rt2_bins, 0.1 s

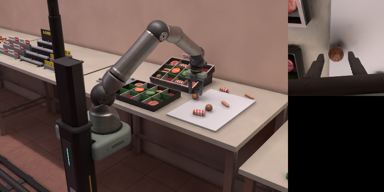R 587 -134 56, 0 0 -100, 18 -98 0, 52. Base. Camera -831 -1109 762, 66 64 -39, 69 -72 -3

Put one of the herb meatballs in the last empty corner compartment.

0 128 128 127 128 128 128 134 128 128 128
